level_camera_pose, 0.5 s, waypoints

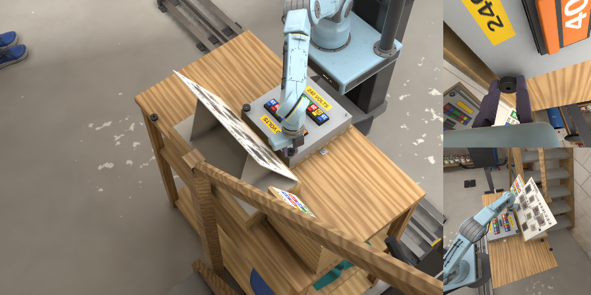R 133 1526 958, 5 99 -13, 91 1 40, 25. Base. Camera 1613, -5 84 54, 100 6 0
R533882490505599487591501540025 B500500500

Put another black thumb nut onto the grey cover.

R534882486493599488585500447000
